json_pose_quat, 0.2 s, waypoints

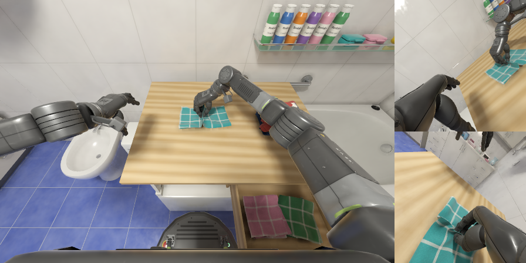R 591 -23 848, 0 0 -100, -1 100 0, 0, tips 16 37 124, 21 52 126, 4 52 125, -12 47 122, -28 49 110. L 445 236 987, 30 -5 -95, -94 16 -31, 96, tips 15 13 123, 21 -106 124, 4 -106 126, -12 -107 122, -28 -103 103. Base. Head 0 50. Camera 93 2 1365, 61 0 -80, 0 -100 0
{"right": {"position": [0.591, -0.023, 0.848], "rotation": [0.001, -0.005, 1.000, 0.002], "gripper": 0.000, "thumb": [0.016, 0.037, 0.124], "index": [0.021, 0.052, 0.126], "middle": [0.004, 0.052, 0.125], "ring": [-0.012, 0.047, 0.122], "little": [-0.028, 0.049, 0.110]}, "left": {"position": [0.445, 0.236, 0.987], "rotation": [0.100, -0.637, 0.755, -0.119], "gripper": 0.096, "thumb": [0.015, 0.013, 0.123], "index": [0.021, -0.106, 0.124], "middle": [0.004, -0.106, 0.126], "ring": [-0.012, -0.107, 0.122], "little": [-0.028, -0.103, 0.103]}, "base": [0.000, 0.000, 0.000], "head": [-0.001, 0.871]}

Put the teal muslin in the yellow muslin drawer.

{"right": {"position": [0.591, -0.023, 0.868], "rotation": [0.000, -0.005, 1.000, -0.003], "thumb": [0.017, 0.047, 0.121], "index": [0.021, 0.044, 0.124], "middle": [0.005, 0.049, 0.124], "little": [-0.028, 0.050, 0.110]}, "left": {"position": [0.444, 0.236, 0.987], "little": [-0.028, -0.104, 0.102]}}
